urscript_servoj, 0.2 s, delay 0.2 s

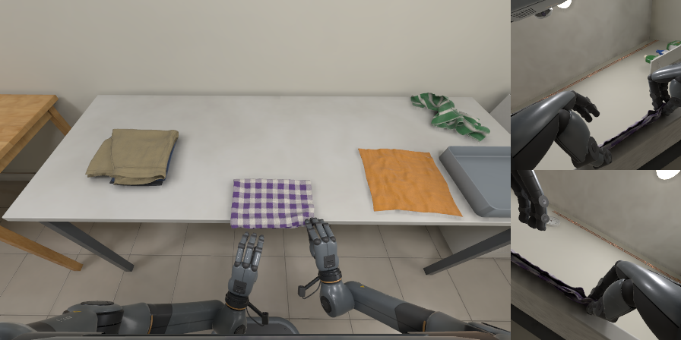R joints 4 38 -64 63 -121 -88 165, 425 -172 810, 97 20 -14, 14 3 99, 0, tips 16 35 125, 24 51 125, 6 52 126, -13 48 121. L joints 13 20 -89 56 -110 -98 147, 358 -4 809, 96 -26 -10, -10 4 -99, 61, tips 16 -8 124, 27 -85 125, 6 -86 125, -16 -86 121. Torso joints 716. Base. Head 0 52. Camera 125 0 1464, 62 0 -78, 0 -100 0
servoj([0.0646, 0.6646, -1.1155, 1.0932, -2.1056, -1.5373, 2.8775]) # right
rq_move(255) # right
set_thumb([0.016, 0.035, 0.125]) # right
set_index([0.024, 0.051, 0.125]) # right
set_middle([0.006, 0.052, 0.126]) # right
set_ring([-0.013, 0.048, 0.121]) # right
servoj([0.2317, 0.3455, -1.5563, 0.9728, -1.9188, -1.7170, 2.5579]) # left
rq_move(92) # left
set_thumb([0.016, -0.008, 0.124]) # left
set_index([0.027, -0.085, 0.125]) # left
set_middle([0.006, -0.086, 0.125]) # left
set_ring([-0.016, -0.086, 0.121]) # left
set_torso([0.716])
set_base([0.000, 0.000, 0.0000])
set_head([-0.0008, 0.9019])

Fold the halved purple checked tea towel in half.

set_thumb([0.019, 0.059, 0.117]) # right
set_index([0.023, 0.039, 0.120]) # right
set_middle([0.006, 0.043, 0.122]) # right
servoj([0.1841, 0.3067, -1.4911, 0.8424, -1.8841, -1.8273, 2.5959]) # left
rq_move(52) # left
set_thumb([0.017, 0.000, 0.124]) # left
set_index([0.028, -0.093, 0.125]) # left
set_middle([0.006, -0.093, 0.125]) # left
set_ring([-0.017, -0.094, 0.121]) # left
set_base([0.000, 0.000, -0.0002])
set_head([-0.0027, 0.9015])
